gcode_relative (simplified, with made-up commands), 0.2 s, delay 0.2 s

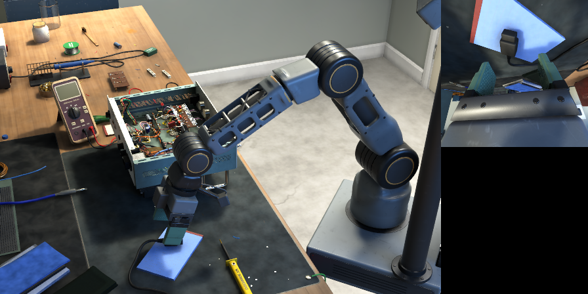R 437 390 966, 23 24 -94, -71 71 0, 74. Camera -136 1295 1882, 37 -75 -55, -90 -44 -1

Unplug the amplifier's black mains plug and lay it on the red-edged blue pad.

G91 G1 X-0.2 Y-0.1 Z22.2
